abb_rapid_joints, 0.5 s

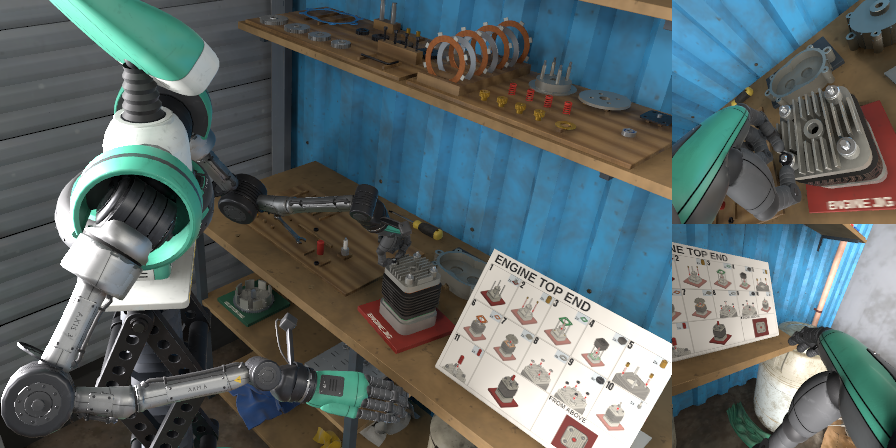R joints -42 36 9 129 -3 -25 67, 383 -293 166, 51 29 -81, 84 -38 39, 96, tips 15 -21 118, 21 115 119, 4 116 120, -12 116 116, -28 111 97. L joints 27 12 -35 95 -10 -99 68, 513 132 167, 0 0 -100, -78 -63 0, 9, tips 18 -30 106, 18 -64 108, 6 -43 74, -10 -40 66, -22 -39 60. Torso joints 445. Base. Camera 184 -1098 1038, 13 84 -52, 99 -12 5
T_ROB_R: MoveAbsJ [-41.6,35.7,8.9,129.2,-2.7,-25.4,67.3], vmax, fine, tool0;
T_ROB_R: g_MoveTo 96.0;
T_ROB_R: Set_thumb [15.5,-20.7,118.1];
T_ROB_R: Set_index [21.4,115.3,118.7];
T_ROB_R: Set_middle [3.7,115.7,120.1];
T_ROB_R: Set_ring [-12.2,115.6,116.5];
T_ROB_R: Set_little [-27.7,111.4,97.2];
T_ROB_L: MoveAbsJ [27.3,11.7,-35.1,94.9,-10.4,-98.5,67.7], vmax, fine, tool0;
T_ROB_L: g_MoveTo 8.9;
T_ROB_L: Set_thumb [17.8,-29.7,106.1];
T_ROB_L: Set_index [17.6,-63.7,107.8];
T_ROB_L: Set_middle [6.5,-43.4,74.1];
T_ROB_L: Set_ring [-9.7,-40.2,65.7];
T_ROB_L: Set_little [-21.5,-39.3,59.7];
Set_torso [445.0];
Set_base [0.0,0.0,0.0];

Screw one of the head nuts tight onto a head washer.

T_ROB_R: MoveAbsJ [-41.5,35.7,8.9,129.1,-2.7,-25.3,67.3], vmax, fine, tool0;
T_ROB_R: g_MoveTo 95.6;
T_ROB_R: Set_thumb [15.5,-20.9,118.0];
T_ROB_R: Set_index [21.4,115.4,118.7];
T_ROB_R: Set_middle [3.8,115.9,119.6];
T_ROB_R: Set_ring [-12.1,115.4,116.9];
T_ROB_R: Set_little [-27.9,113.3,96.4];
T_ROB_L: MoveAbsJ [29.4,9.4,-35.9,91.0,-12.9,-103.0,74.5], vmax, fine, tool0;
T_ROB_L: g_MoveTo 8.8;
T_ROB_L: Set_thumb [17.3,-29.4,106.5];
T_ROB_L: Set_index [17.3,-63.8,107.8];
T_ROB_L: Set_middle [6.5,-43.5,74.2];
T_ROB_L: Set_ring [-9.7,-40.2,66.0];
T_ROB_L: Set_little [-21.4,-39.3,60.0];
